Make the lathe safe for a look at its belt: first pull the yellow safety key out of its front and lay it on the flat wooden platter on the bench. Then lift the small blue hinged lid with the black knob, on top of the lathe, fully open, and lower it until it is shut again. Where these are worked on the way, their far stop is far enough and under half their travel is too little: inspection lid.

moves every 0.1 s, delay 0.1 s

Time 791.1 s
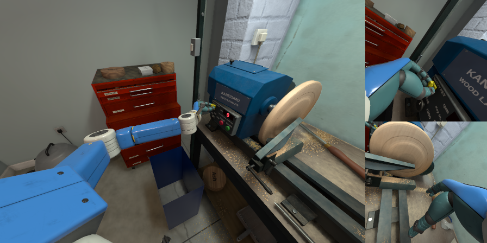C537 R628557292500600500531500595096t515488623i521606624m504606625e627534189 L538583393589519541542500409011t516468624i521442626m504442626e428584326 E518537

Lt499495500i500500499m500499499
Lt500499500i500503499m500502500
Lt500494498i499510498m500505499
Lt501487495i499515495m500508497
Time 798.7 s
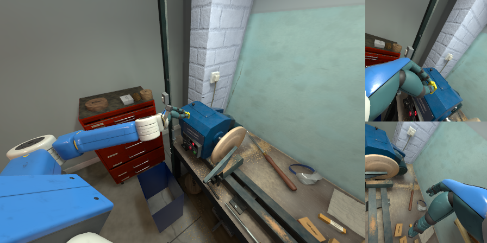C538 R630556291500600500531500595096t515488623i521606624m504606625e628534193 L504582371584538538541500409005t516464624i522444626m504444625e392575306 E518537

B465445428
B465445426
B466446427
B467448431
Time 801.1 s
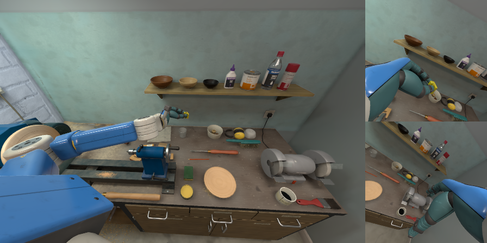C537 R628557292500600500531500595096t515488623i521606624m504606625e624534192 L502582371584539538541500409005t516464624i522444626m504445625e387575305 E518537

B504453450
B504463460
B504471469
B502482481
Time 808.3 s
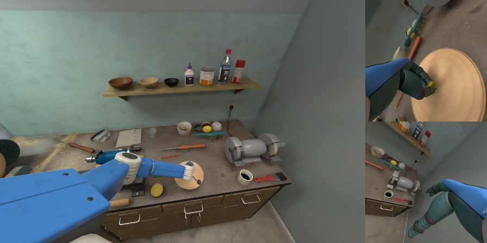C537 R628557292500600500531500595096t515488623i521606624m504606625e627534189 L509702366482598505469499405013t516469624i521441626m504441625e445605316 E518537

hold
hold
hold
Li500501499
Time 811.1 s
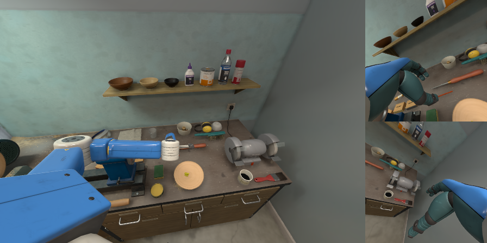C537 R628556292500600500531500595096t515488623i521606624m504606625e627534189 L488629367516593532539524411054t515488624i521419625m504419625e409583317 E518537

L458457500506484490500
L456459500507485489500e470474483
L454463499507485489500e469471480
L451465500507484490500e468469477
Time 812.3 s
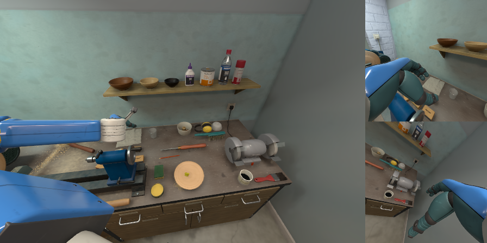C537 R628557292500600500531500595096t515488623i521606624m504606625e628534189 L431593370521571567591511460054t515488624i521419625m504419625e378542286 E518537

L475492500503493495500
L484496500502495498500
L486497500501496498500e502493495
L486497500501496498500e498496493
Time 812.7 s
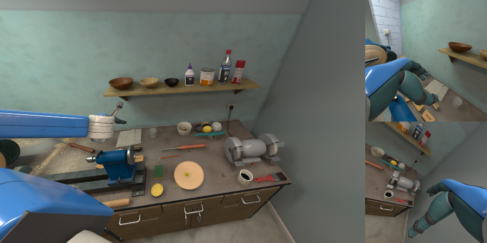C537 R628557292500600500531500595096t515488623i521606624m504606625e628533190 L421590370518566572595506470054t515488624i521419625m504419625e379526280 E518537

L486496499502496498500e496499492
L486496498502496498500e495503492
L486496498502497498500e496504492
L486496499501496497500e495505491
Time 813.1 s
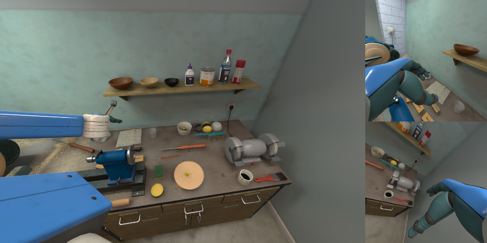C537 R628556292500600500531500595096t515488623i521606624m504606625e628533190 L415588370517564575597504475054t515488624i521419625m504419625e379525276 E518537

L483496500501495497500e495506491
L482496500502495497500e495507490
L487498499e496505492
L495499498501499499500
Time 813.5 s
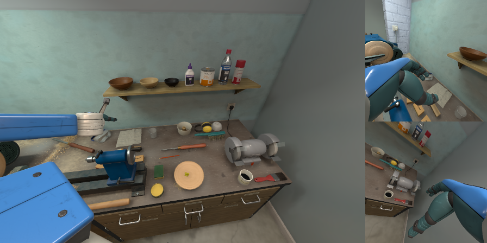C537 R628556292500600500531500595096t515488623i521606624m504606625e628533190 L409587371515562577598501481054t515488624i521419625m504419625e377527272 E518537

hold
hold
hold
hold
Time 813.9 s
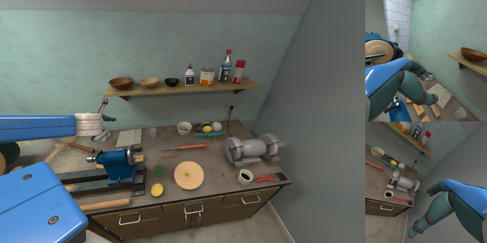C537 R628556292500600500531500595096t515488623i521606624m504606625e628533190 L409587371515562577598500481054t515488624i521419625m504419625e376528271 E518537

hold
hold
L500499498
hold
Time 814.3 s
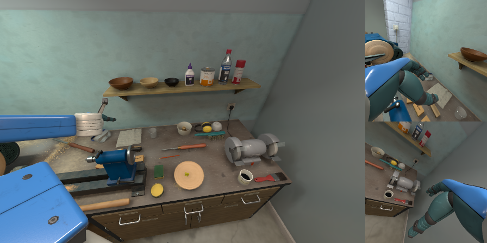C537 R628556292500600500531500595096t515488623i521606624m504606625e628533190 L409587371515562577598500481054t515488624i521419625m504419625e376528271 E518537

hold
hold
B500502501
B499506502
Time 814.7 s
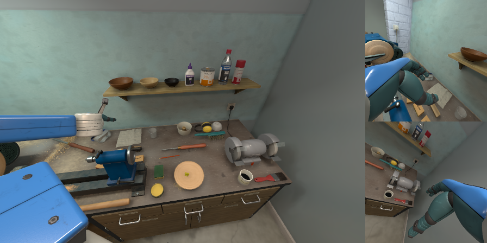C537 R628556292500600500531500595096t515488623i521606624m504606625e628533190 L409587370515562577598500481054t515488624i521419625m504419625e376528271 E518537

B497512504
B496519507
B495525509
B494531511
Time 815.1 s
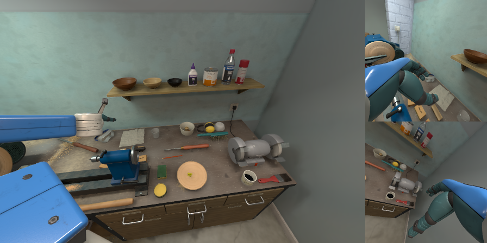C537 R628557292499600500531500595096t515488623i521606624m504606625e626533190 L408587371514562577598501481054t515488624i521419625m504419625e375528272 E518537

B493537513
B492542515
B490546516
B489551518
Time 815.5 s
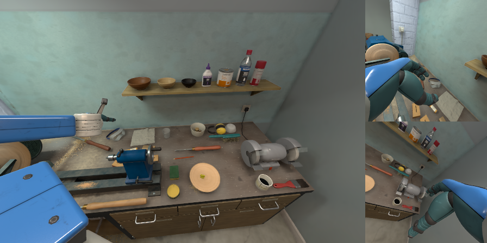C537 R627556292500600500531500595096t515488623i521606624m504606625e629533189 L408587371515562577598500481054t515488624i521419625m504419625e378528272 E518537

B489555520
B488559522
B486562523
B486565524
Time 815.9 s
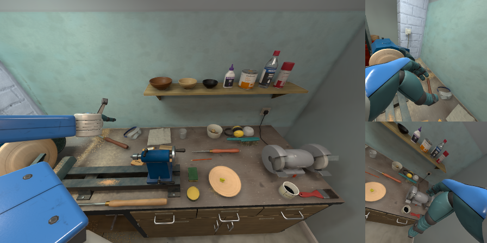C537 R628557292500600500531500595096t515488623i521606624m504606625e629533189 L408587371515562577598500481054t515488624i521419625m504419625e378528272 E518537

B486568525
B485570525
B485570525
B485572526
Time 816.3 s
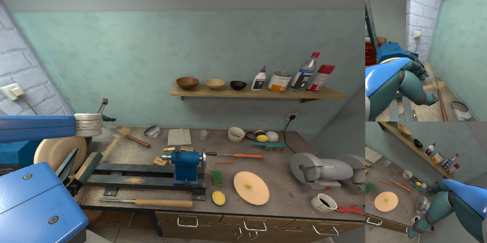C537 R628556292500600500531500595096t515488623i521606624m504606625e631533188 L408587370515562577598500481054t515488624i521419625m504419625e380528272 E518537

B485573526
B484572526
B484570526
B485569525
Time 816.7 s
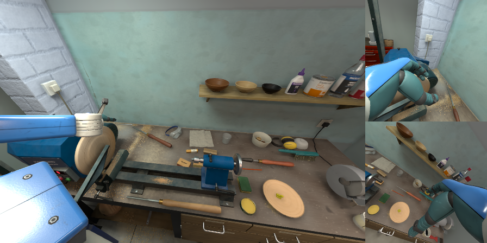C537 R628556292500600500531500595096t515488623i521606624m504606625e631533187 L409587370515562577598500481054t515488624i521419625m504419625e381528272 E518537

B486567525
B486565524
B487561522
B488558521
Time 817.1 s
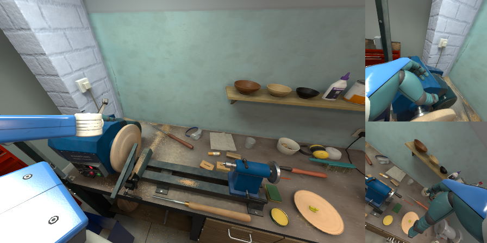C537 R629556292500600500531500595096t515488623i521606624m504606625e632533188 L409588370515562577598500481054t515488624i521419625m504419625e381528271 E518537

L503497498 B489555520
B490550518
L504497498500500500500 B490546517
B491540515
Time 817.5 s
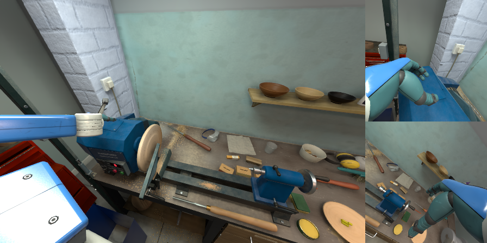C537 R629556292500600500531500595096t515488623i521606624m504606625e631533188 L409588370515562577598500481054t515488624i521419625m504419625e380528271 E518537

B493535513
B494529510
B495523508
B497518506
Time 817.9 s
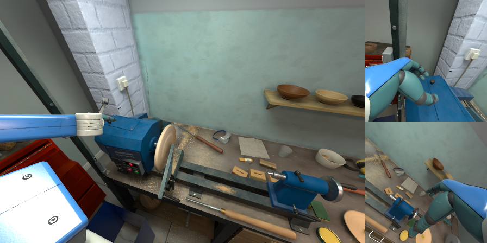C537 R629556292500600500531500595096t515488623i521606624m504606625e631534188 L410588370515562577598499481054t515488624i521419625m504419625e380528271 E518537

B498512504
hold
hold
hold
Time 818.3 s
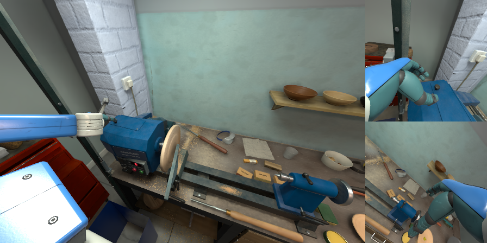C537 R629556292500600500531500595096t515488623i521606624m504606625e630534189 L410588370515562577598499481054t515488624i521419625m504419625e378528271 E518537

hold
hold
hold
hold
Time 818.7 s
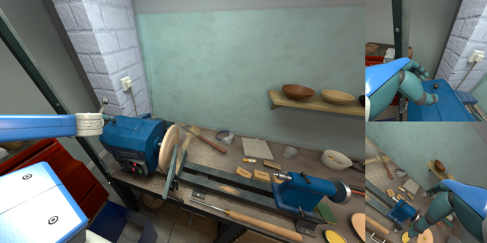C537 R628557292500600500531500595096t515488623i521606624m504606625e627534190 L409587371515562577598500481054t515488624i521419625m504419625e376528272 E518537

hold
L499499499
hold
hold
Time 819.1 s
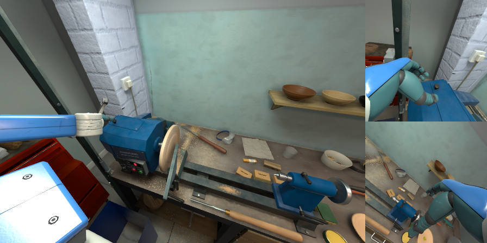C537 R628556292500600500531500595096t515488623i521606624m504606625e628533190 L409588371515562577598500481054t515488624i521419625m504419625e377528271 E518537

hold
hold
R500499498 L497503504497498500500
L493509511494495501500
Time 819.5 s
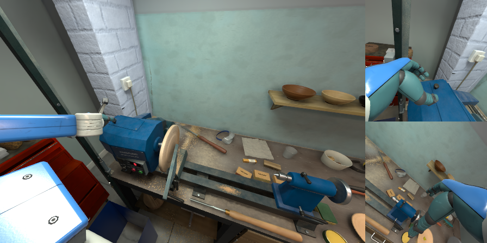C537 R628556292500600500531500595096t515488623i521606624m504606625e628533190 L409587371515562577598500481054t515488624i521419625m504419625e376528272 E518537

L490515519491492501500
L489518523489491501500
L490516520490492501500
L493510513493495501500
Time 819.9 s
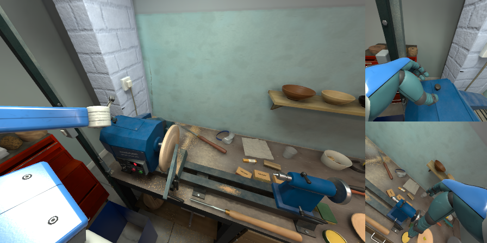C537 R629556292500600500531500595096t515488623i521606624m504606625e628533189 L405595379506573569600499493054t515488624i521419625m504419625e379531284 E518537

L496504505497497501500
hold
hold
hold
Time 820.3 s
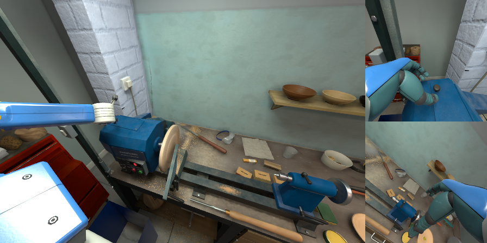C537 R628556292500600500531500595096t515488623i521606624m504606625e628534189 L403596380503574567600500495054t515488624i521419625m504419625e380531286 E518537

hold
hold
hold
L499499499e499503500
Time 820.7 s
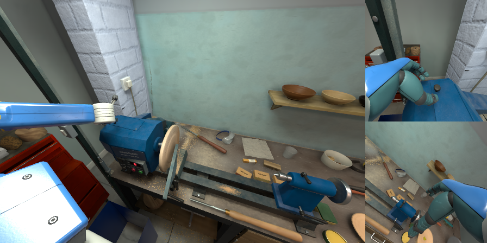C537 R628556292500600500531500595096t515488623i521606624m504606625e628534189 L404596380503574567600500495054t515488624i521419625m504419625e380531286 E518537

Le498505499
hold
Le498507500
hold
